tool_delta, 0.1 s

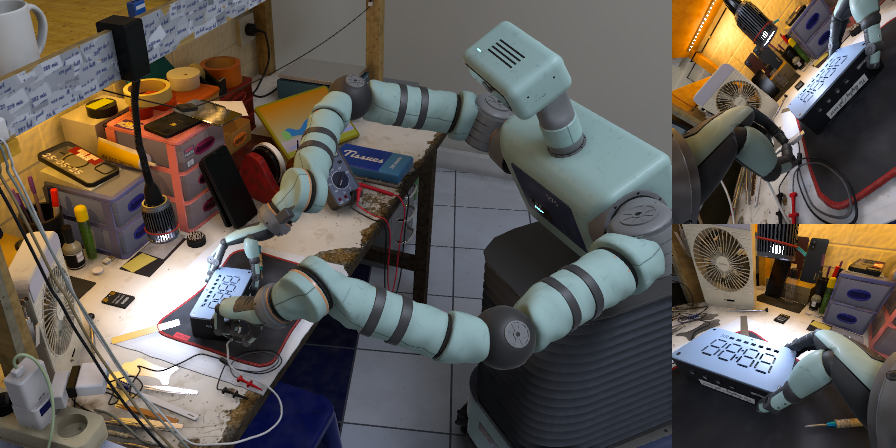R -196 746 969, -18 80 -58, -96 -1 29, 67, tips 10 -1 105, 19 81 107, 5 76 106. L -176 737 805, -27 96 8, 92 28 -28, 0, tips 15 -33 90, 16 -45 92, 5 -38 53. Camera 780, -1 55 84, 100 2 0

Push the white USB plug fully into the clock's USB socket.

R495501507500500500485t501546495i498471500m500489498 L490478512510498495500t501496499i501505497m500500500
